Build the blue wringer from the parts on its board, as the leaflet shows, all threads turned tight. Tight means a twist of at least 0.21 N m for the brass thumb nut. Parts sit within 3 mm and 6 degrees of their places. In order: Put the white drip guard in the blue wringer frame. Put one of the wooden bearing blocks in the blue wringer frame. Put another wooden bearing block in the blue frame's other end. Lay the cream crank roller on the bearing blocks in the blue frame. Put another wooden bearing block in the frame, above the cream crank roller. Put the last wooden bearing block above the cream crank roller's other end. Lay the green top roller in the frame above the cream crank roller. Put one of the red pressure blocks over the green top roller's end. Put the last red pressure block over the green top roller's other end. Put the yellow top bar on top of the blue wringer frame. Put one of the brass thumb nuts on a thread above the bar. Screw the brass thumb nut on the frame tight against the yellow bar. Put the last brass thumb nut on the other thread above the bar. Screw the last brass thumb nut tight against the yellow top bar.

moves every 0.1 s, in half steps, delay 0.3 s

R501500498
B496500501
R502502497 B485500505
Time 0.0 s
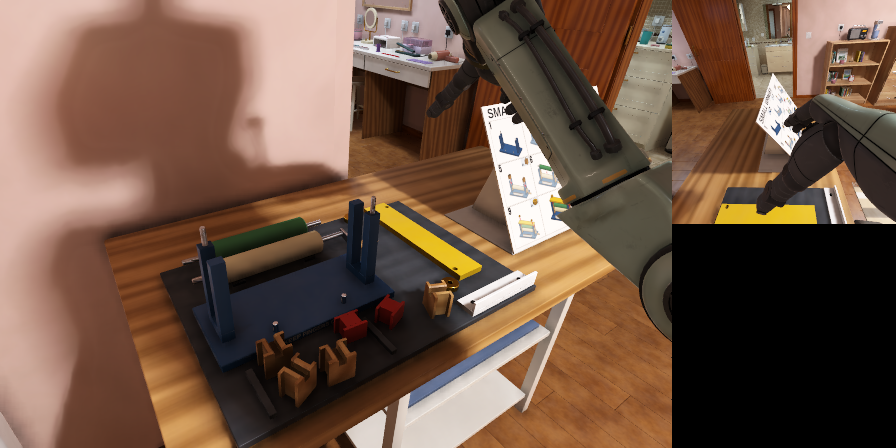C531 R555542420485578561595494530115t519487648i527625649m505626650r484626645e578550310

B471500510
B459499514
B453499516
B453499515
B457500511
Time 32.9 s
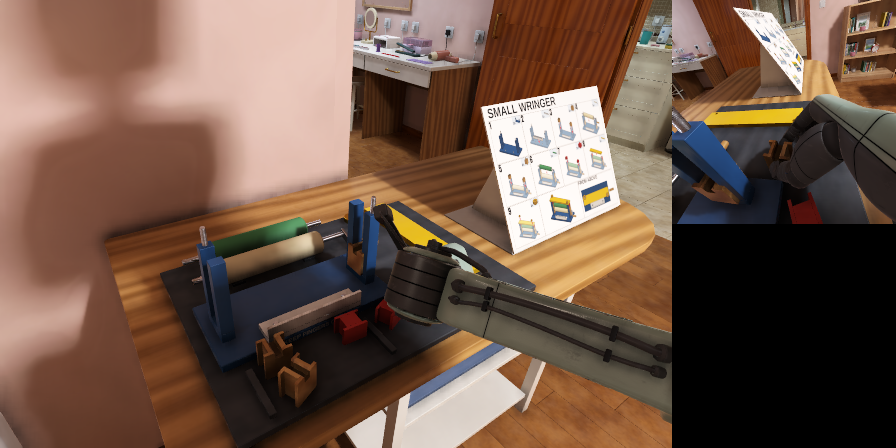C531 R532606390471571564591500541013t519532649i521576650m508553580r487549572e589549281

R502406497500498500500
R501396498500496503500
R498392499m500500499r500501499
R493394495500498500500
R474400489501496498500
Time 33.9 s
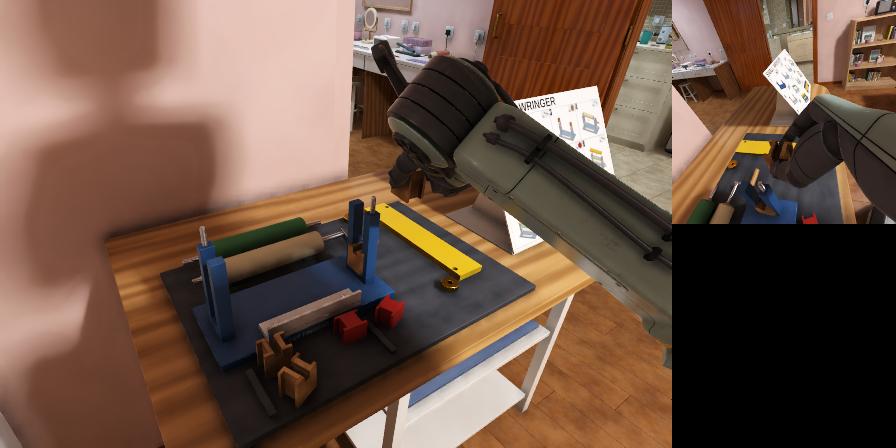C531 R522558386467571562589501546014t519532649i521576650m508554576r486551567e584549284

R397500459
R400500458500496500500
R401500457499496502500
R401500457499496502500
R400500458499494502500
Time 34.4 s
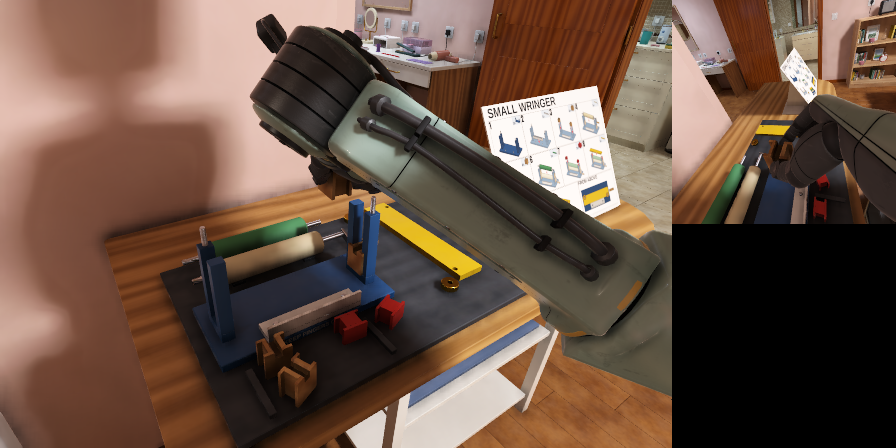C531 R494555375466571562588501548013t519532649i521576650m508554576r486551567e566544288

R400502458
R404506459499496502500
R416512463499496502500
R452534478499496502500
R486556492499496502500
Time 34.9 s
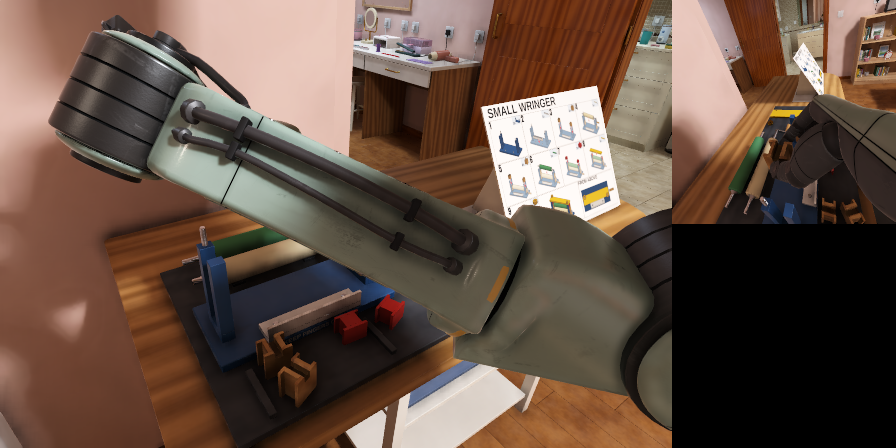C531 R469555365464571561586501550014t519532649i521576650m508554576r486551567e550537288

R504558498
R507544497
R504522498
hold
hold
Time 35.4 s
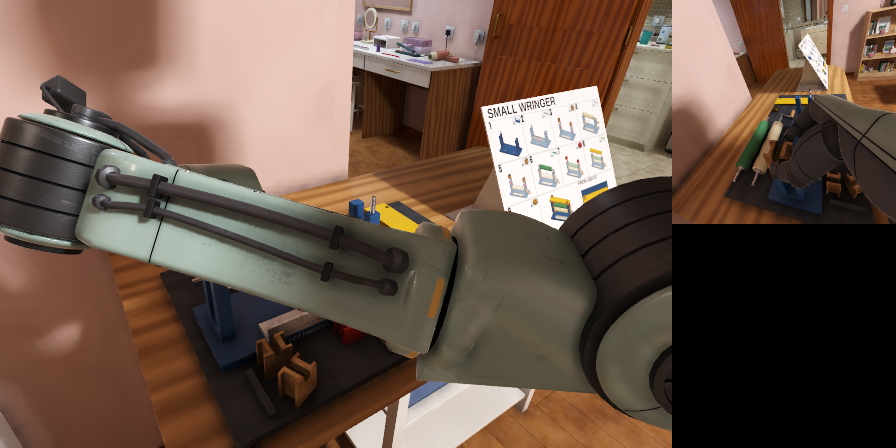C531 R460567362462571560585502552013t519532649i521576650m508554576r487551567e542533287

R504500498
hold
hold
R501500498498500499500
R501500498495502497500
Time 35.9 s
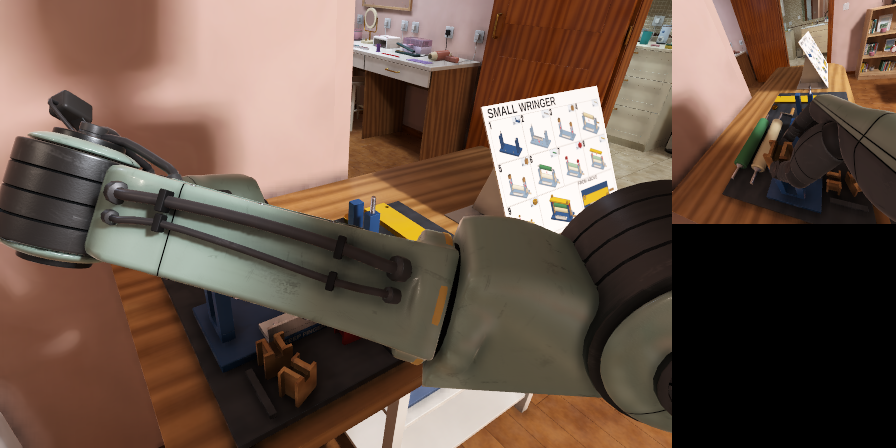C531 R460568362461571559585502552013t519532649i521576650m508554576r487551567e543533287

R502502497495504497500
R502506497
R504510498
R503512500
R501512498
